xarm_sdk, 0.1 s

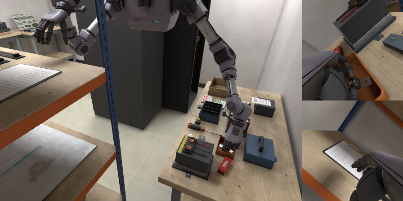R 536 -224 543, 26 -1 -97, 97 5 26, 96, tips 15 -12 123, 26 105 124, 5 106 125, -16 106 122, -40 102 103. L 311 563 7, 1 0 -100, -99 16 -1, 12, tips 15 -27 108, 22 -65 110, 5 -43 71, -11 -41 62, -27 -38 56. Base. Camera 1144 476 755, -79 -33 -52, -39 92 0
right.set_servo_cartesian([536.0, -223.7, 542.9, 165.1, 1.6, 92.8])
right.set_gripper_position(850)
right.move_thumb(15.0, -12.0, 123.1)
right.move_index(25.9, 105.4, 124.4)
right.move_middle(5.0, 106.3, 125.3)
right.move_ring(-16.1, 106.2, 121.7)
right.move_little(-39.7, 102.0, 103.2)
left.set_servo_cartesian([310.9, 563.5, 6.5, -179.6, 0.2, -99.0])
left.set_gripper_position(104)
left.move_thumb(15.5, -27.1, 108.2)
left.move_index(22.5, -64.7, 109.7)
left.move_middle(5.0, -42.9, 70.8)
left.move_ring(-11.5, -41.2, 61.7)
left.move_little(-27.1, -37.7, 56.3)
base.move(0.0, 0.0, 0.0)

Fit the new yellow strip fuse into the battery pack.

right.set_servo_cartesian([535.9, -223.7, 542.9, 165.1, 1.6, 92.8])
left.set_servo_cartesian([310.8, 564.5, 19.5, -179.6, 0.3, -99.0])
left.set_gripper_position(99)
left.move_thumb(15.7, -27.7, 108.2)
left.move_index(22.1, -64.5, 109.7)
left.move_middle(5.0, -43.1, 73.1)
left.move_ring(-11.5, -40.5, 65.3)
left.move_little(-27.1, -37.7, 59.3)
base.move(-0.1, 0.0, 0.0)
